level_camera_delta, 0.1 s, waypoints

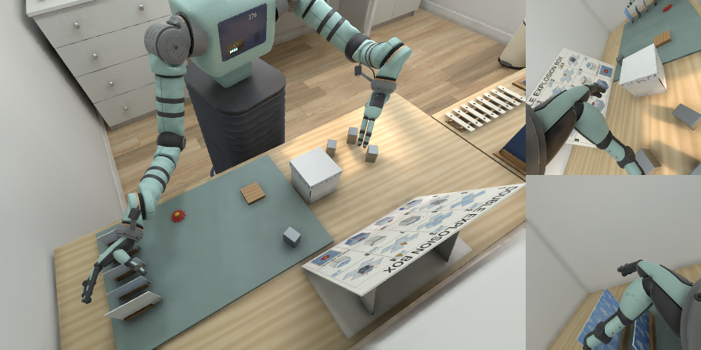R -371 619 160, 43 18 -89, -90 -3 -44, 81, tips 12 -23 96, 18 102 98, 4 103 98. L 263 581 583, 0 100 1, 36 -1 93, 81, tips 13 31 89, 18 -110 89, 3 -111 91. Base. Camera 740, -5 80 60, 100 7 0

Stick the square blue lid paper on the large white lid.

R502502498t500500500i501503497m500500500 L501500500500500500499t500500500i500500500m500500500 B500499500
